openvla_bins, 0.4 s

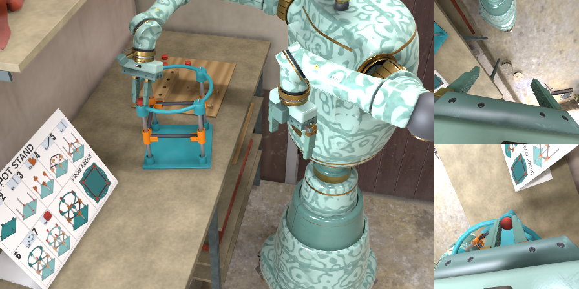R -224 -132 1626, -11 92 38, -91 -25 34, 23. L 171 -12 1291, 3 75 66, 57 53 -63, 110. Base. Camera 1228, -4 -75 -66

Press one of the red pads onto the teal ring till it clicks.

128 127 128 128 128 129 106 128 128 128 128 128 128 255 128 128 128
